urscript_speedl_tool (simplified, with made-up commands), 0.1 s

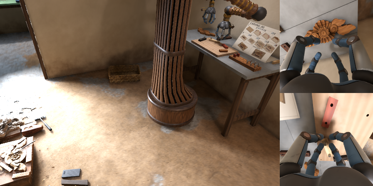R 894 708 2040, 1 100 0, -93 0 38, 33, tips 0 -26 179, 26 0 179, 0 26 179, -26 0 179. L 875 667 2508, 0 100 0, -74 0 67, 62, tips 0 41 179, 41 0 179, 0 -41 179, -41 0 178. Base. Camera 808, 1 58 81, 100 -1 0

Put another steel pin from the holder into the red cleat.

right: speedl(in_tool([0.199, -0.149, -0.006, 0.00, 0.00, 0.00]), a=5)
right: rq_move(213)
right: set_thumb([0.000, 0.000, 0.000])
right: set_index([0.000, 0.000, 0.000])
right: set_middle([0.000, 0.000, 0.000])
right: set_ring([0.000, 0.000, 0.000])
left: speedl(in_tool([0.000, 0.000, 0.000, 0.00, 0.00, 0.00]), a=5)
left: rq_move(174)
left: set_thumb([0.000, 0.000, 0.000])
left: set_index([0.000, 0.000, 0.000])
left: set_middle([0.000, 0.000, 0.000])
left: set_ring([0.000, 0.000, 0.000])
set_base([0.000, 0.000, 0.00])
